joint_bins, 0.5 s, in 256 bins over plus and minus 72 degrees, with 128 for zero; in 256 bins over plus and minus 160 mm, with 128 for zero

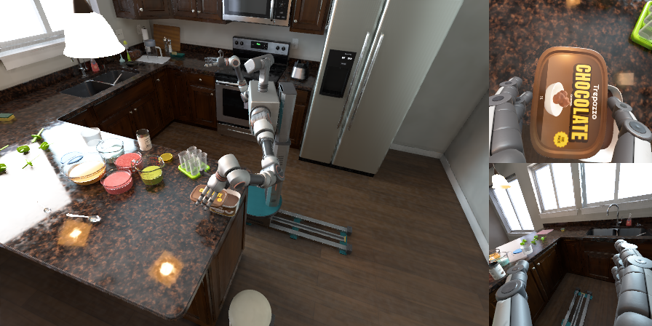R joints 11 52 54 122 -106 75 -88, 473 -514 370, 99 10 -7, 9 -99 -7, 126, tips 0 -75 145, 23 74 147, 0 74 147, -23 74 147. L joints -26 66 72 78 -102 110 -141, 340 740 150, 41 -15 -90, -33 -94 0, 114, tips 0 67 145, 23 -78 145, 0 -65 147, -23 -78 145. Torso joints 676. Base. Camera 214 1554 1005, -3 -78 -63, -100 1 4

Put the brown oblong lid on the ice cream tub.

128 128 128 128 128 128 128 255 128 128 128 128 128 128 128 128 128 128 128 128 103 116 146 146 139 126 133 202 128 128 128 128 128 128 128 128 128 128 128 128 128 128 128 128
